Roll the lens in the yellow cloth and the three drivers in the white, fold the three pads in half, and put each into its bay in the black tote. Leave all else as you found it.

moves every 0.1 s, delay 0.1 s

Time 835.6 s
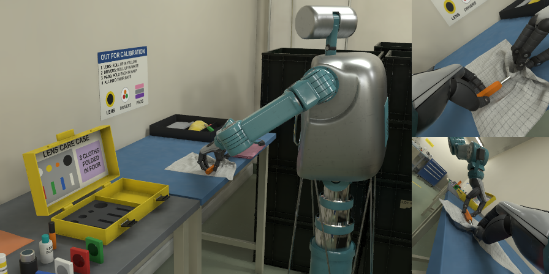C515 R521654737457579457444439444000t515545622i516558626m504552624e607593799 L508655710507598520591502459016t517467624i521436625m504436625e526599617

R502500504
R502500504
R502500504
R502499503
R501499502 Lt501479492
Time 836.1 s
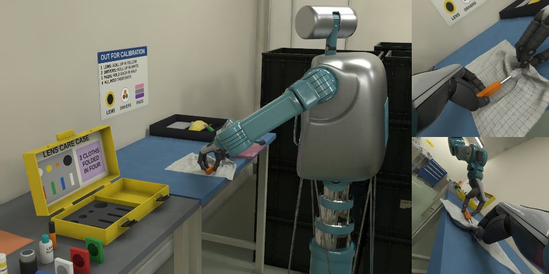C515 R522654739457579457444439444000t515545622i516558626m504552624e608592800 L508655710507598520591502459016t516467624i521436625m504436625e526599617

R501500502
hold
R500500501
hold
hold
R501499501500501500500
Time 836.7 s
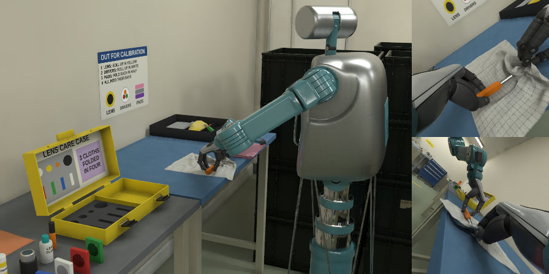C515 R522654740457579457444439444000t515545622i516558626m504552624e609592800 L508655710507598520591502459016t516467624i521436625m504436625e526599617

R502499502
R503499503500502500500
R503498504500502500500
R504498504500503499500
R504498505500503499500
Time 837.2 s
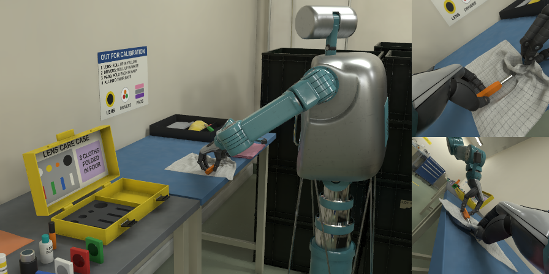C515 R524653742455579458443439446000t515545622i516558626m504552624e611592801 L508655710507598520591502459016t516467624i521436625m504436625e526599617

R505498504500503500500
R505498504501504500500
R505498504501504500500
R505498504500504500500
R505499502500504500500
